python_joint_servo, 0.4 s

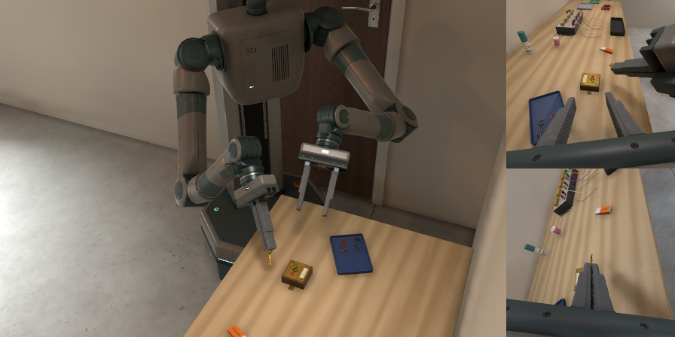R joints 37 18 -16 115 6 -95 -93, 749 -267 80, 81 -10 -58, -57 -41 -71, 2. L joints 60 12 -57 105 -145 73 41, 702 -125 109, 61 -55 -57, -59 -79 13, 56. Torso joints 559. Camera 1589 -574 1026, -75 25 -62, 37 93 -7
right.servo_j([0.645, 0.309, -0.287, 2.014, 0.100, -1.663, -1.623])
right.gripper.move(0.002)
left.servo_j([1.055, 0.211, -0.991, 1.839, -2.534, 1.276, 0.712])
left.gripper.move(0.056)
torso.move(0.559)

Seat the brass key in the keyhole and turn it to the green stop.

right.servo_j([0.854, 0.203, -0.221, 1.758, 0.214, -1.940, -1.556])
right.gripper.move(0.000)
